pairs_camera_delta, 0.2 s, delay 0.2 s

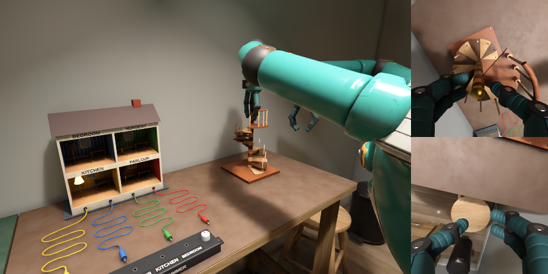R 416 -41 970, 1 96 29, -76 -18 63, 30, tips 0 -24 145, 12 23 146, -12 23 146. L 180 -84 865, 2 96 29, 10 29 -95, 31, tips 0 23 145, 12 -23 147, -12 -25 146. Base. Camera 1183, -2 -96 -29

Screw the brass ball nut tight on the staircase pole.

R: position x=+0 y=+0 z=+0 grip=+1 thumb thumb_x=+0 thumb_y=+0 thumb_z=+0 index index_x=+0 index_y=+0 index_z=+0 middle middle_x=+0 middle_y=-1 middle_z=+0 | L: position x=-2 y=-29 z=-13 rotation rx=+0.0 ry=-0.6 rz=-0.2 grip=-1 thumb thumb_x=+0 thumb_y=+1 thumb_z=+0 index index_x=+0 index_y=+0 index_z=+0 middle middle_x=+0 middle_y=+2 middle_z=+0 | base forward=+0 left=+0 turn_left=+0.0
